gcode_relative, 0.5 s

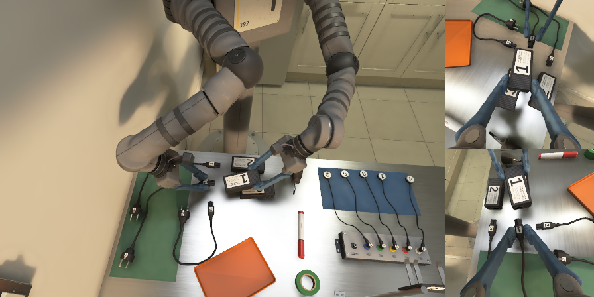R 494 -374 56, 18 59 -79, 95 -31 -1, 19. L 551 -217 70, -14 -61 -78, -98 22 1, 49. Camera 854 -462 814, -50 22 -84, 41 91 0

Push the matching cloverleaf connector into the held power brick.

T1 G91 G1 X5.4 Y9.0 Z0.4 A1.1 B-0.2 C1.8 S1.3
T2 G91 G1 X-1.3 Y-0.6 Z0.1 A0.0 B0.0 C0.0 S39.0
